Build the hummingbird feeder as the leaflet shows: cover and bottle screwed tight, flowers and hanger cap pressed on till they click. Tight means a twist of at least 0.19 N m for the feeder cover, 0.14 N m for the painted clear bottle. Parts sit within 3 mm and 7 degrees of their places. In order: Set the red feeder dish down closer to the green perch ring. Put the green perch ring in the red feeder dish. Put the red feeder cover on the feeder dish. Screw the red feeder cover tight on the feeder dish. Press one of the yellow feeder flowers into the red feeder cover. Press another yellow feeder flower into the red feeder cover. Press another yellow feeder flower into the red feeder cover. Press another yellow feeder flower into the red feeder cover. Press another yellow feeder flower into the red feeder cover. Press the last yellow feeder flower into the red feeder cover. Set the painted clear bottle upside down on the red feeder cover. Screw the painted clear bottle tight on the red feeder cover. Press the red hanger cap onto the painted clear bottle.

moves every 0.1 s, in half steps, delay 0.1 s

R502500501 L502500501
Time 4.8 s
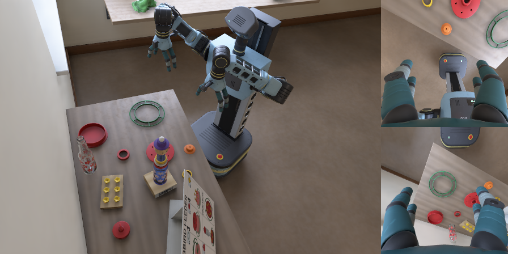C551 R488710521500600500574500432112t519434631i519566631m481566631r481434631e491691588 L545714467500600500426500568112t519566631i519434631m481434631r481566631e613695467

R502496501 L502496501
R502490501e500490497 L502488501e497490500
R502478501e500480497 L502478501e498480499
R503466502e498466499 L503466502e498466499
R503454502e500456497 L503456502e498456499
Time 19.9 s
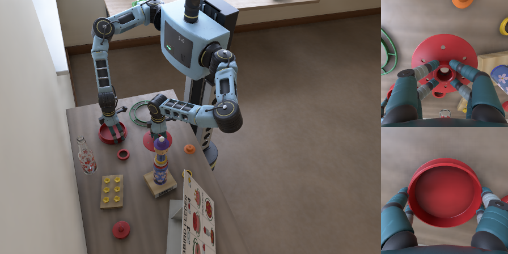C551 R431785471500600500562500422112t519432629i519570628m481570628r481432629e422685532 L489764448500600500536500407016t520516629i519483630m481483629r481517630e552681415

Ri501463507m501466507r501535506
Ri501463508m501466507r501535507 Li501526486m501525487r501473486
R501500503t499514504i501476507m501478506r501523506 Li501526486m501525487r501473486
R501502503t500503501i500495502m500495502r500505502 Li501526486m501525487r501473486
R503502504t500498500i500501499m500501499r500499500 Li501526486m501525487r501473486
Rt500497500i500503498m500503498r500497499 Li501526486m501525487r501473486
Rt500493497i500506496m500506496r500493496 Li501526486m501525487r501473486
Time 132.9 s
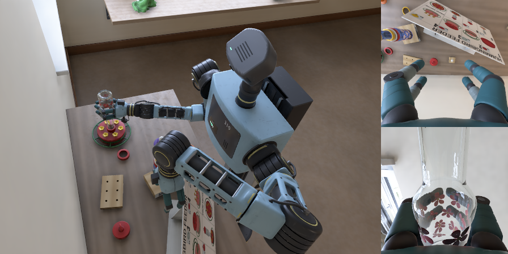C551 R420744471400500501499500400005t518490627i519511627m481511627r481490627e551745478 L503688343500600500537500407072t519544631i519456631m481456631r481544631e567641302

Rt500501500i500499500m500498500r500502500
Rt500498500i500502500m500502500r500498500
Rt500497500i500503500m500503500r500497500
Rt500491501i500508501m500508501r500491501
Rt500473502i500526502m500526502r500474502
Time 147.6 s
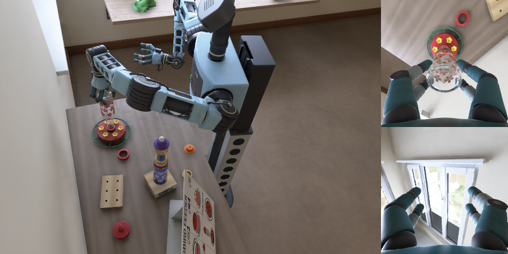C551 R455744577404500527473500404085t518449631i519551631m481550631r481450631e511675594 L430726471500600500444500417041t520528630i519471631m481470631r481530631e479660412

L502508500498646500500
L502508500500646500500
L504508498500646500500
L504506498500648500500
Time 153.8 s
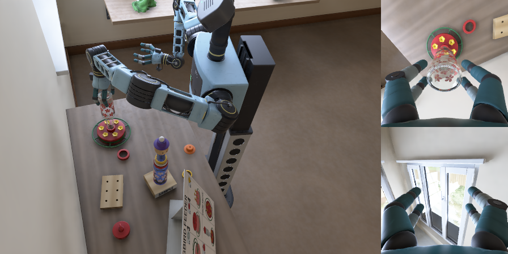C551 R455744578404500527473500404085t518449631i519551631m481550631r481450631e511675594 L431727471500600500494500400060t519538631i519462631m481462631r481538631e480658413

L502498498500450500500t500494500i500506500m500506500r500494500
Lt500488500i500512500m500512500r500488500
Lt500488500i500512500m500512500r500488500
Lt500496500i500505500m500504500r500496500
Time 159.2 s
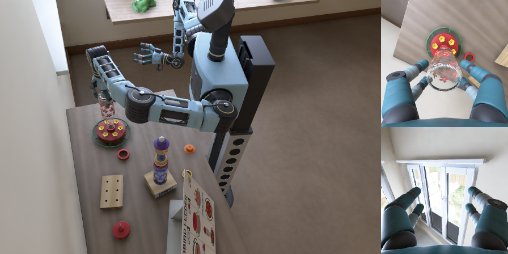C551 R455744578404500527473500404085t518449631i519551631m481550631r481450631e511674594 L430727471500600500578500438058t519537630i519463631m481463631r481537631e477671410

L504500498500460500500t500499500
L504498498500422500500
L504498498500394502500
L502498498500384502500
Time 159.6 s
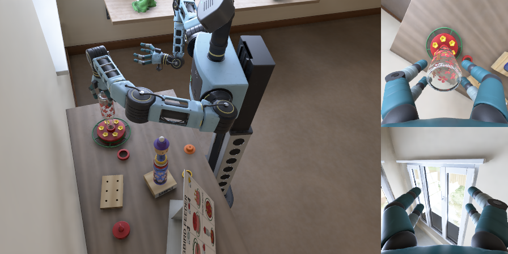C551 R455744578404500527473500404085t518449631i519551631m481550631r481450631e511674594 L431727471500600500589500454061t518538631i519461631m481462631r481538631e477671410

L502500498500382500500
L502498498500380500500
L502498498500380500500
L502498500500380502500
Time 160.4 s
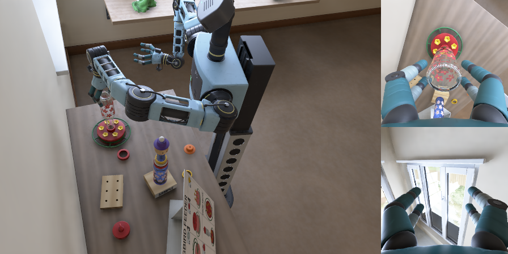C551 R455744578404500527473500404085t518449631i519551631m481550631r481450631e511674594 L430727471500600500559500581060t518538631i519461631m481462631r481538631e477669410

Lt500488500i500512500m500512500r500488500
Lt500488500i500512500m500512500r500488500
Lt500493500i500508500m500508500r500493500
Lt500491498i500514497m500514497r500487497
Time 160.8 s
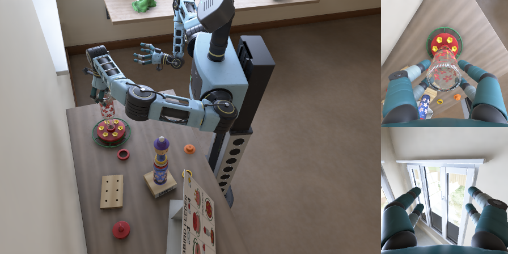C551 R455744578404500527473500404085t518449631i519551631m481550631r481450631e511674594 L430727471500600500543500590046t519531632i519468631m481468632r481531631e477668410

Lt500481494i500530490m500530490r500472491
Lt500473490i500540483m500540483r500461484
Lm500539483r500462484
Lt500475491r500463484
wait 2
L504504498
L504508498502506500500
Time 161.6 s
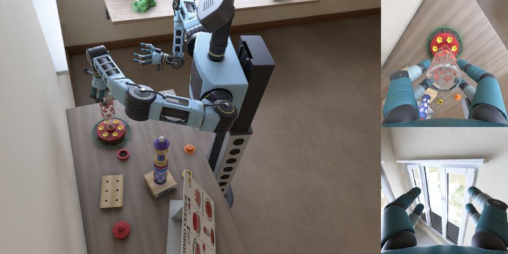C551 R455744578404500527473500404085t518449631i519551631m481550631r481450631e511674594 L430727471500600499544500590043t520529630i519469631m481470631r481529631e477668410

L502510498502540500500
L502510498500578500500e500504502
L502516498500608500500
L502520498500616500500
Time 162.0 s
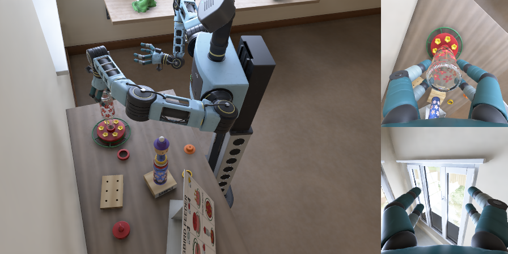C551 R455744577404500527473500404085t518449631i519551631m481550631r481450631e511675594 L430727471500600500566500575043t520529630i519469631m481470631r481529631e477669410

L502520498500602498500
L502520498500584498500
L502520498500570498500
L502520498502566498500
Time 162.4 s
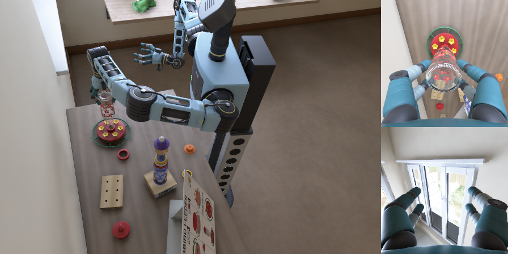C551 R455744577404500527473500404085t518449631i519551631m481550631r481450631e511675594 L430728471499600499597501526043t520528630i519469631m481470631r481529631e477670410

L502520498502564498500
L502520498500564498500
L502520498500564498500
L502520498500562498500
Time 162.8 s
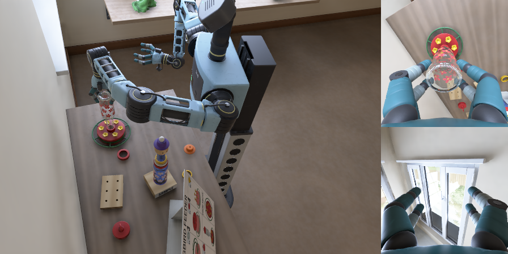C551 R455744577404500527473500404085t518449631i519551631m481550631r481450631e511675594 L430728471499600500599501489043t520528630i519469631m481470631r481529631e477670410

L502520498500552498500
L500500498500492500500
hold
hold
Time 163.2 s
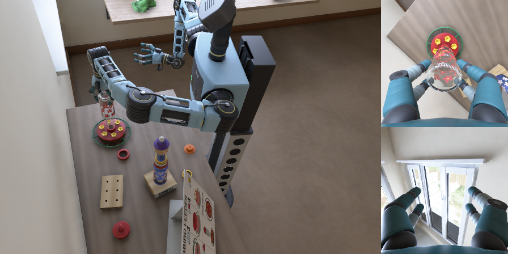C551 R455744578404500527473500404085t518449631i519551631m481550631r481450631e511675594 L430728471499600500596501473043t520529630i519469631m481470631r481529631e477671410

hold
hold
L504498498
hold
hold
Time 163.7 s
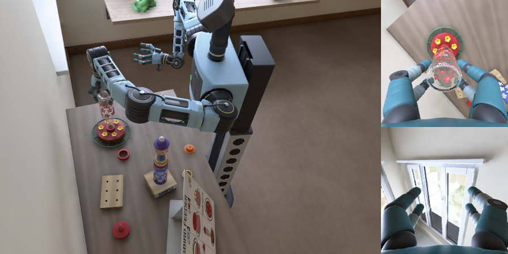C551 R455744578404500527473500404085t518449631i519551631m481550631r481450631e511674594 L430728471499600500598501479043t520529630i519469631m481470631r481529631e477670409

hold
Lt499479493i500534487m500533487r500468487
Lt499491498i500515497m500515497r500486497
Lt500501500i500499500m500499500r500501500
Lt500503500i500497500m500497500r500503500
Lt500504500i500496500m500496500r500504500
Lt500510500i500490500m500490500r500511500
Lt499510501i500489500m500490500r500511500
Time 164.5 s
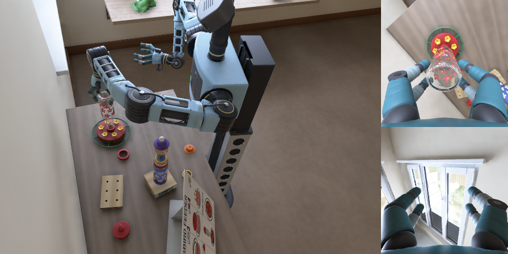C551 R455744578404500527473500404085t518449631i519551631m481550631r481450631e511674594 L430727471499600500598501479051t520533630i519465631m481466631r481533631e477670409

Lt499507501i500494500m500494500r500507500
Li500499500
hold
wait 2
L502478498
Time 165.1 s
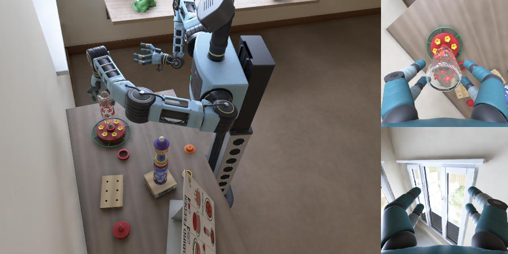C551 R455744578404500527473500404085t518449631i519551631m481550631r481450631e511674594 L430727471499600500598501479067t519542631i519458631m481459631r481541631e477670410

L502454496t500504500i500496500m500496500r500505500
L504422488
L509410474500496500500
L518430439500488500500
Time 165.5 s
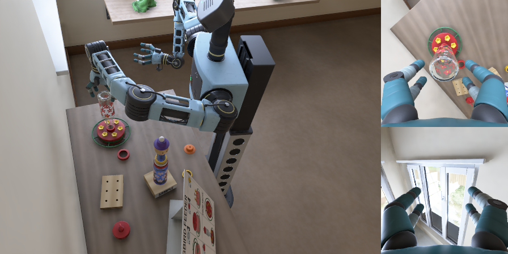C551 R455744578404500527473500404085t518449631i519551631m481550631r481450631e511674594 L430719470499600500598501479073t519545631i519456631m481456631r481545631e478668409

L524464401500476500500
L531496369500468500500
L534510351500466498500
L538518346500464498500
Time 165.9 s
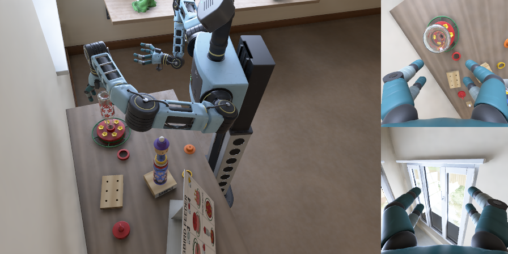C551 R455744577404500527473500404085t518449631i519551631m481550631r481450631e511675594 L434713453498600500600502493074t519545631i519455631m481455631r481546631e480663395

L538518346500464498500
L538520348498464498500e568510387
L538520348498464496500e576508397
L538520346498464496500
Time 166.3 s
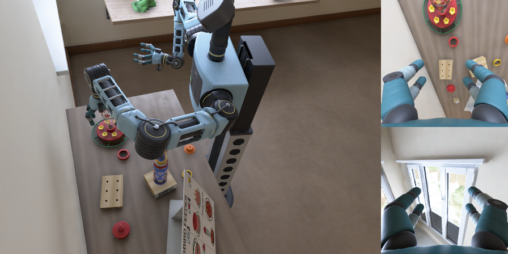C551 R455744577404500527473500404085t518449631i519551631m481550631r481450631e511674594 L440716427498600500599502514074t519545631i519455631m481455631r481546631e490665372

L538520346500466498500
L538524348500466498500
L538528352500466498500
L539540358498464498500
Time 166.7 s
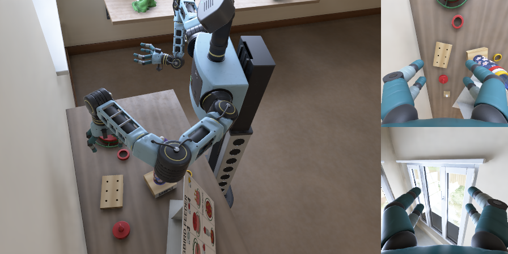C551 R455744577404500527473500404085t518449631i519551631m481550631r481450631e511674594 L445719402499600501594501534074t519545631i519455631m481455631r481546631e505668356

L537552368498466498500
L535570379498470498500
L534586389498474498500
L532602399498478498500
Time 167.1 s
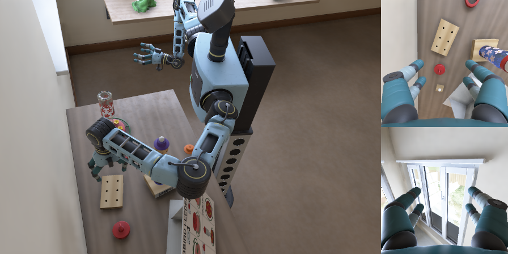C551 R455744577404500527473500404085t518449631i519551631m481550631r481450631e511674594 L451729379499600501586500551074t519545631i519455631m481455631r481546631e519673348

L532614407500480500500
L531622413500480500500e538526487
L531624417500480500500e528522493
R502500500 L529620423498482500500
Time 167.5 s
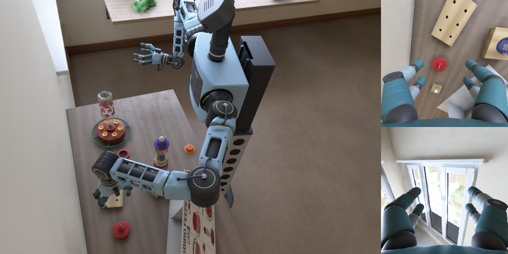C551 R455744577404500527473500404085t518449631i519551631m481550631r481450631e511674594 L456748363500600501579499562074t519545631i519455631m481455631r481546631e528679344

L527610431498484502500
L522588445498488502500
L516562459500490502500
L509534478
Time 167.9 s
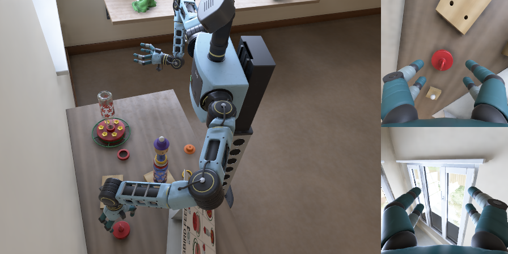C551 R455744577404500527473500404085t518449631i519551631m481550631r481450631e511675594 L460766352500600500573499569074t519545631i519455631m481455631r481546631e530683344

L506514490
hold
L502500500
hold
hold
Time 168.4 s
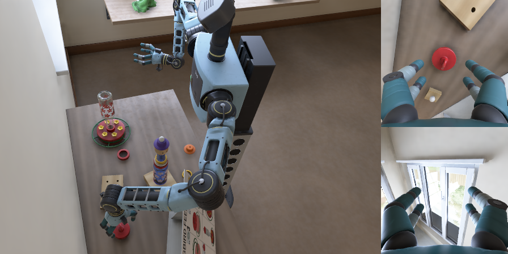C551 R455744577404500527473500404085t518449631i519551631m481550631r481450631e511675594 L461770350500600501572500570074t519545631i519455631m481455631r481546631e531684344

hold
L500500502
L500500504
hold
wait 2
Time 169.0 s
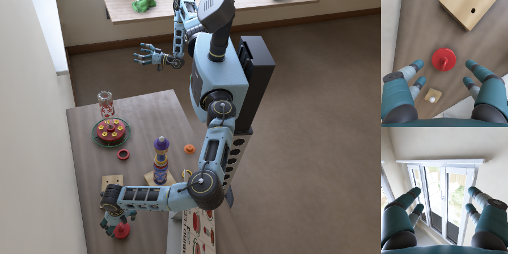C551 R455744577404500527473500404085t518449631i519551631m481550631r481450631e511675594 L460770350500600501572500570074t519545631i519455631m481455631r481546631e530684344

L500518500t500499500i500501500m500501500r500498500
L500538498t500496500i500507500m500507500r500493500
L500554498t499500500i500501500m500501500r500499500
L500554498t499500500
L502550500t500501500r500502500
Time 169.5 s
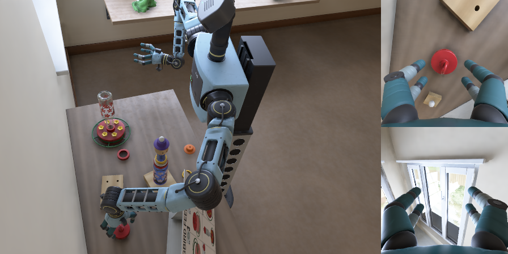C551 R455744577404500527473500404085t518449631i519551631m481550631r481450631e511675594 L460775350500600501572499570069t519543631i519458631m481458631r481542631e528685345

L502544500
L502538500
L502532500
L502520500
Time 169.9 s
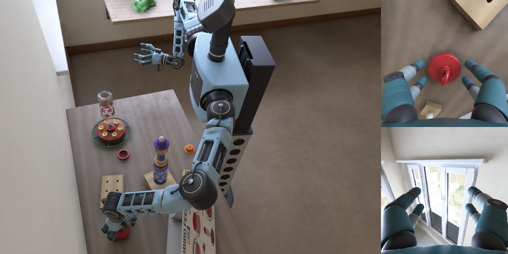C551 R455744577404500527473500404085t518449631i519551631m481550631r481450631e511675594 L460783350500600501572499570072t519544631i519456631m481456631r481544631e525688346

L502510500
hold
hold
hold
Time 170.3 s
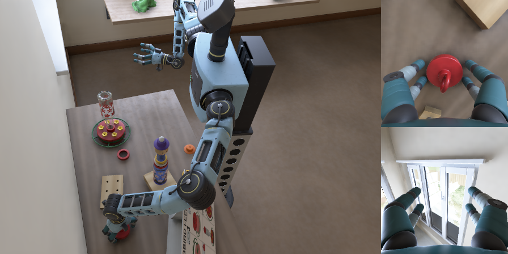C551 R455744577404500527473500404085t518449631i519551631m481550631r481450631e511675594 L460786349500600501572500570072t519544631i519456631m481456631r481544631e524689346

Lt500488500i500512500m500512500r500488500
hold
Lt500489500i500512500m500512500r500488500
Lt500500499i500504500m500501500r500496500
Lt500490498i500516497m500516497r500485497
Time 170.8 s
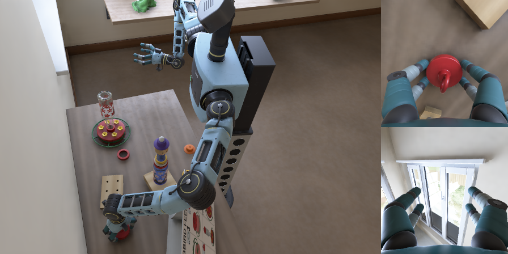C551 R455744577404500527473500404085t518449631i519551631m481550631r481450631e511675594 L460786349500600501572500570056t519536631i519464631m481463631r481536631e524689346

Lt500479495i500531491m500532491r500469492
Lt500471492i500542484m500543484r500458484
hold
hold
Lt499474493
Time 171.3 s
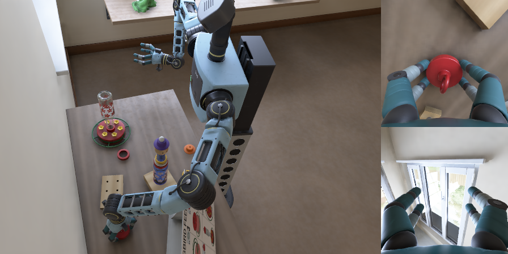C551 R455744577404500527473500404085t518449631i519551631m481550631r481450631e511675594 L460786349500600501572500570051t519533630i519466631m481465631r481534631e524689346

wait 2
L502476502
L502450502
L500412502
L500388504
L495372520e530462489
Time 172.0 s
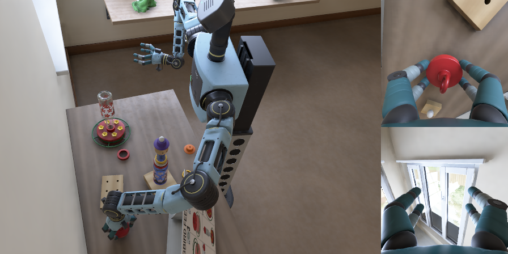C551 R455744577404500527473500404085t518449631i519551631m481550631r481450631e511675594 L460779350500600501572500570051t519533630i519466631m481465631r481534631e527687345

L490368540
L482368561
L477370575
L475372581
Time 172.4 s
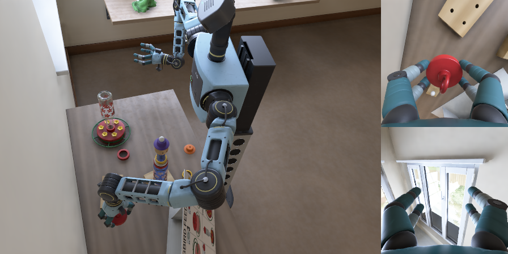C551 R455744577404500527473500404085t518449631i519551631m481550631r481450631e511675594 L458757355499600500572500570051t519533630i519466631m481465631r481534631e532681344

L475374583500500498500
L475380585
L476388593
L476402601e439458524
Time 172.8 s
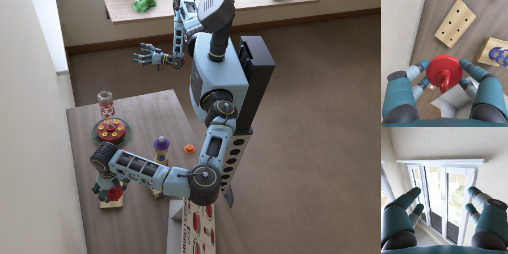C551 R455744577404500527473500404085t518449631i519551631m481550631r481450631e511675594 L454735369499600500571501570051t519533630i519466631m481465631r481534631e527677345

L476416609e433456531
L477432619e427462537
L477448627e422470545
L477462637e416472555
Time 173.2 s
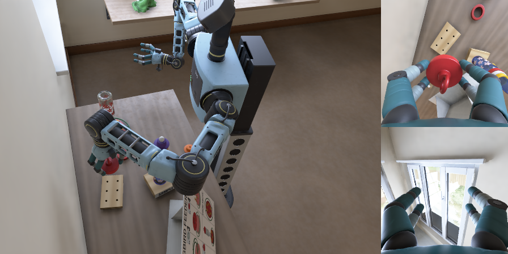C551 R455744577404500527473500404085t518449631i519551631m481550631r481450631e511675594 L449720387500600500571500570051t519533630i519466631m481465631r481534631e516670350

L477474643
L478480647
L476484649
L478486649
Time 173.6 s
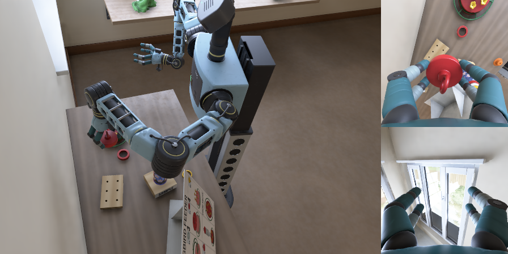C551 R455744577404500527473500404085t518449631i519551631m481550631r481450631e511675594 L445714411500600499571500570051t519533630i519466631m481465631r481534631e501665360

L478486649
L478486649e432480613
L478484647500500502500
L479486639
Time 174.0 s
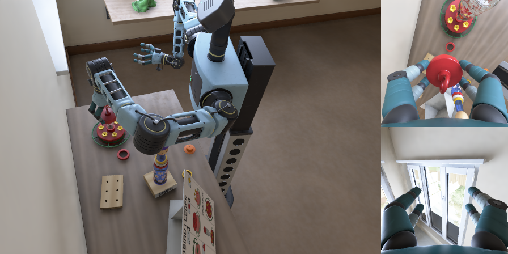C551 R455744577404500527473500404085t518449631i519551631m481550631r481450631e511675594 L441712437501600499571500570051t519533630i519466631m481465631r481534631e488662378

L481488625
L486490599
L491494568
L495496538
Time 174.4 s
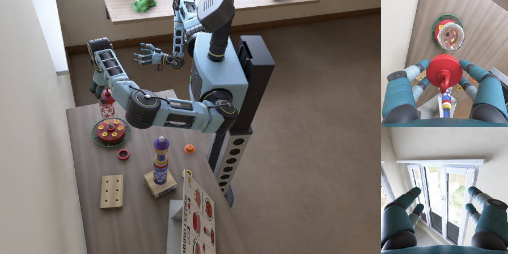C551 R455744578404500527473500404085t518449631i519551631m481550631r481450631e511675594 L437710460501600499571500570051t519533630i519466631m481465631r481534631e481660398

hold
L500498502
hold
hold
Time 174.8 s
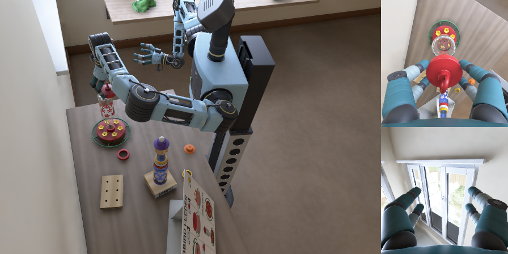C551 R455744577404500527473500404085t518449631i519551631m481550631r481450631e511675594 L436709465500600499571501570051t519533630i519466631m481465631r481534631e480660402

hold
hold
L504498496i501540485m501542484r501460484
Li501540485m501542484r501460484
Li501540484m501542484r501460484
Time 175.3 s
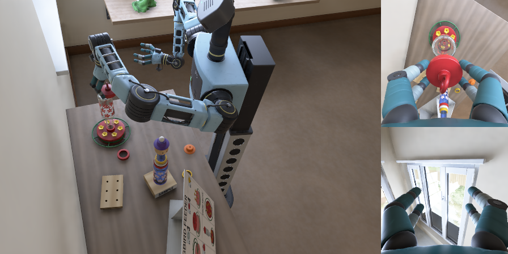C551 R455744578404500527473500404085t518449631i519551631m481550631r481450631e511675594 L436709465500600499571501570051t519533630i519466631m481465631r481534631e480660402

Li501541484m501542484r501460484
L502500498i501540485m501542484r501460485
Li501540485m501542484r501460485
L500502500i501540484m501542484r501460484
L490512510i502540484m501542484r501460484
L477526525i502540484m502542484r502460484
L469536533i502540485m502542484r502460485
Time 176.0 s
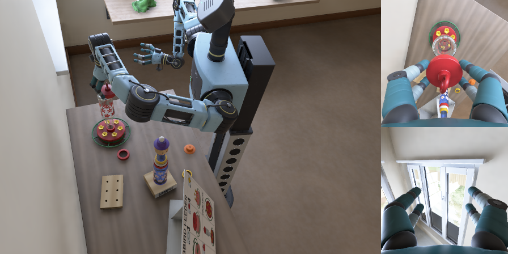C551 R455744577404500527473500404085t518449631i519551631m481550631r481450631e511675594 L436710465500600499571500570051t519533630i519466631m481465631r481534631e480661403

L469540533i502540485m502542484r502460485
L479540523i502540485m502542484r502460484
L490536510i502540484m502542484r502460484
L498530500i502540484m502542484r502460484
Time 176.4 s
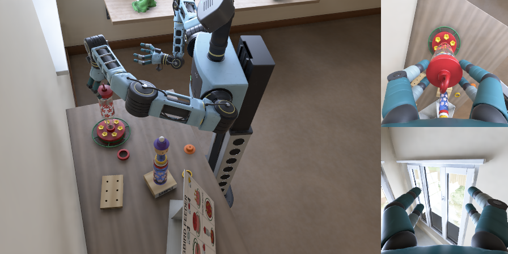C551 R455744578404500527473500404085t518449631i519551631m481550631r481450631e511675594 L430717471501600499571500570051t519533630i519466631m481465631r481534631e478665411

L502526498i502540484m502542484r502460484
L502524498i502540485m502542484r502460484
L502522498i502540485m502542484r502460484
L502522498i502540484m502542484r502460484
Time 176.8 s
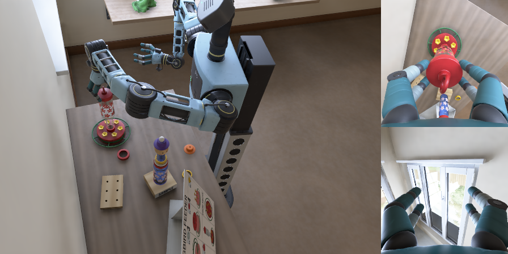C551 R455744577404500527473500404085t518449631i519551631m481550631r481450631e511675594 L430722471500600499571501570051t519533630i519466631m481465631r481534631e478667411

L504520498i502540484m502542484r502460484
L502522498t499475493i502540484m502542484r502460484
hold
hold
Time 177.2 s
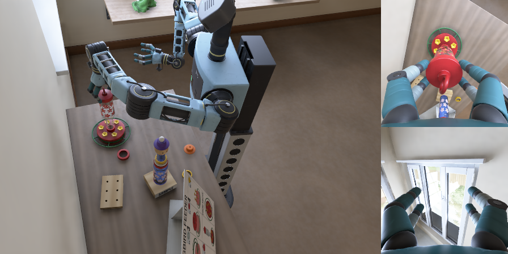C551 R455744577404500527473500404085t518449631i519551631m481550631r481450631e511675594 L430723471499600500571501570051t519533630i519465631m481465631r481534630e477668411

hold
L502510498
L502502498t499480495i500532491m500532491r500469491
Lt500493499i500511498m500511498r500489498
L502502498t500501500i500499500m500499500r500501500
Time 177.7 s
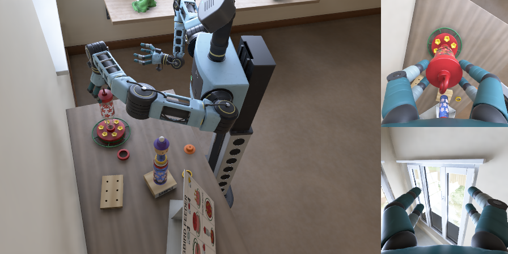C551 R455744578404500527473500404085t518449631i519551631m481550631r481450631e511675594 L430723471500600499571501570052t519533630i519465631m481464631r481534630e477668411

Lt500503500i500497500m500497500r500503500
Lt500505500i500496500m500496500r500505500
Lt500510500i500491500m500491500r500509500
hold
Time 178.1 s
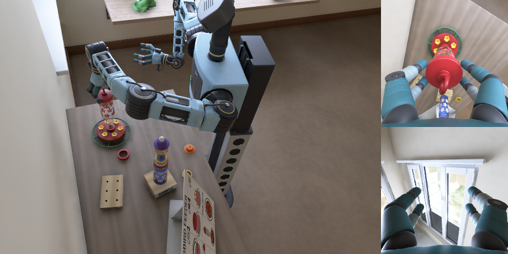C551 R455744577404500527473500404085t518449631i519551631m481550631r481450631e511675594 L430723471500600499572501570060t519538630i519461631m481460631r481538630e477668411

Lt499505500i500496500m500496500
Lt499501501r500502501
Lm500501500
L502494500t500504500i500496500m500497500r500504500
L502476500t500504500
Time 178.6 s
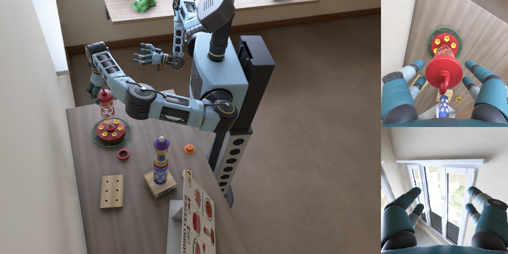C551 R455744577404500527473500404085t518449631i519551631m481550631r481450631e511675594 L430723471500600499571501570072t519544631i519456631m481455631r481545631e477668411

L502454500r500503500
L504426498
L506410496
L510410488
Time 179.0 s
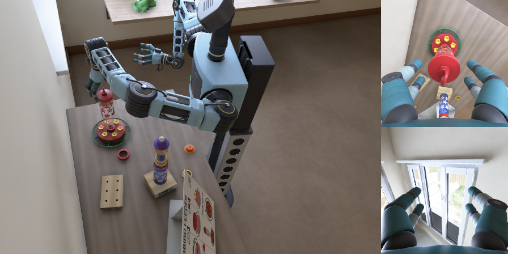C551 R455744578404500527473500404085t518449631i519551631m481550631r481450631e511675594 L430717471500600499571500570080t519548631i519452631m481452631r481548631e478665412

L517422471
L536452439
L554478404
L567498379e531490361
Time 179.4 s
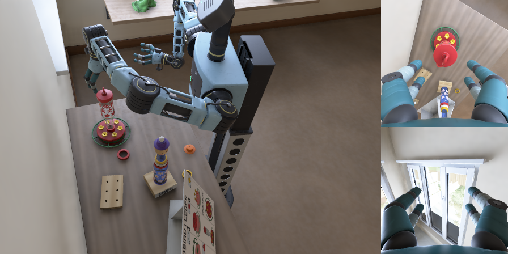C551 R455744578404500527473500404085t518449631i519551631m481550631r481450631e511675594 L432703467499600499571501570080t519548631i519452631m481452631r481548631e480659408

L573504369
L571506377
L566506389
L551506414
